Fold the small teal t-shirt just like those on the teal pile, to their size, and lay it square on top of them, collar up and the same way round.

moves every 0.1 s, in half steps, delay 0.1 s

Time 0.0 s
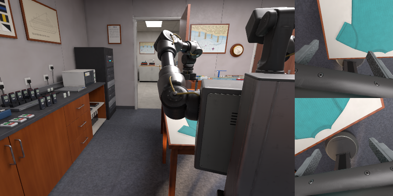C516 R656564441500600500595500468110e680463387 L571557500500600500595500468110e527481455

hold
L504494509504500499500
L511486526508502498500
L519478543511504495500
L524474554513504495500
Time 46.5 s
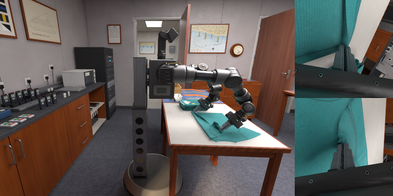C516 R630619480428569504431428504003e629529471 L612620570425566505434425504004e631528603

hold
hold
hold
R496500499 L504500499
R494500500 L508500500
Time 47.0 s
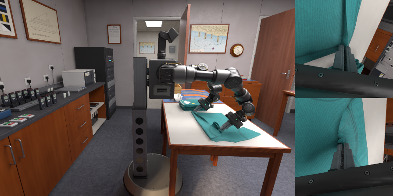C516 R630620480428570504431428504003e629529471 L612620570425566505434425504004e631528603

R494500500 L510500499
R492498500500500500510 L508498500500500500510
R490494501 L500494500500500500509
R490490502500500500519 L492490500500500500518
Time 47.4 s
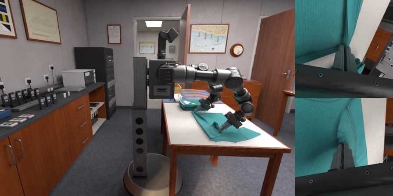C516 R628619480428570504430428504003e629529469 L614620570425566505434425504007e631528601

R490490501 L490490501
R490490501500500500510 L492490500500500500518
R492492500 L494492500
R494492501500500500510 L494492500500500500510
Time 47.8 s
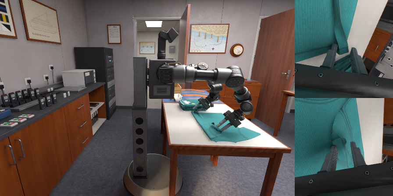C516 R626617480429570504430428504030e628526465 L612618570425566505434425504031e631527603

R494494501 L494494501
R496496499 L494496501
hold
R498498500
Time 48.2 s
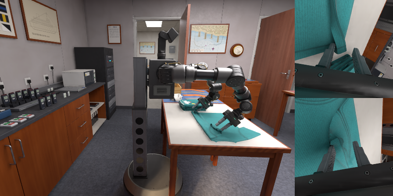C516 R625616480429570504430428504040e628525464 L611617570425566505434425504041e631526605

hold
R500500500
L500498500
hold
hold
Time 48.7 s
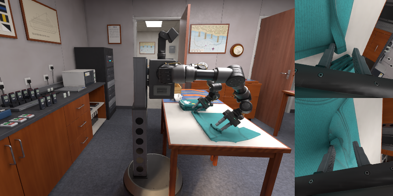C516 R625616480428570504430428504040e628525463 L611617570425566505434425504041e631526605

hold
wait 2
R499502496500500485503 L502502500498500490500
R499506496499500471507 L504504499497500480500
R499504496499500463500 L506502499500500475500
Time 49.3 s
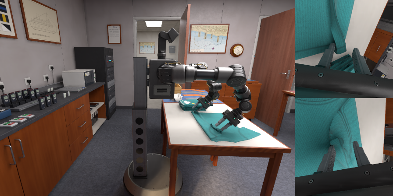C516 R625617480433575504426433504040e627524459 L611617570428570504430428505041e632525606

R500504500499500465508 L506502499499500473503
R502504501500502467500 L506502500497500474500
R502504501499502471505 L506504500498500476500
R502504501498500476500 L506504500498500478500
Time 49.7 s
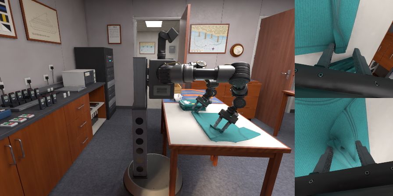C516 R625618480454589503411454505057e622520443 L613618570443582503418443506044e631522614

R500504500498500476505e487484472 L506502500498500478500
R500506500498500478500 L506502500498500478500
R500506498499500480504 L506502500498500478504
R500508500498500478500 L508502500498500476500
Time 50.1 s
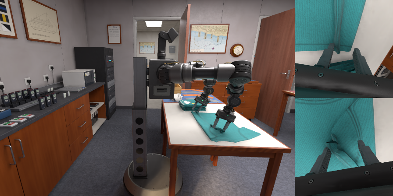C516 R626619480470595502405470506066e619517437 L614618570457590503410457506048e631519618

R502508500500500475504 L510504499497500472500
R502510500499500473500 L512504499499500471500
R500510500500500475505 L512502499499500471505
R500510502498500478500 L512502499499500473500
